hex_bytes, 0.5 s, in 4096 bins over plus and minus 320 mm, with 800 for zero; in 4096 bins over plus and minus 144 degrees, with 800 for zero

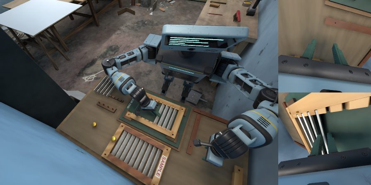R 72 763 328, 57 76 -30, -68 65 35, 16. L 279 669 85, 0 100 -1, 47 1 88, 45. Base. Camera 1675, -5 83 55, 100 6 0

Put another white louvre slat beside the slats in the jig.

7E48AE62F7B97FB7FCDB5800800800800800800967800800800
